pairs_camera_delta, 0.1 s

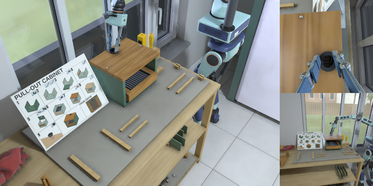R -145 -251 1543, -16 91 39, -89 -30 33, 34. Base. Camera 1119, 0 -73 -68

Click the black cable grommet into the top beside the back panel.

position x=+0 y=-2 z=-2 rotation rx=-0.1 ry=+0.1 rz=-0.1 grip=+30 | base forward=+0 left=+0 turn_left=+0.0
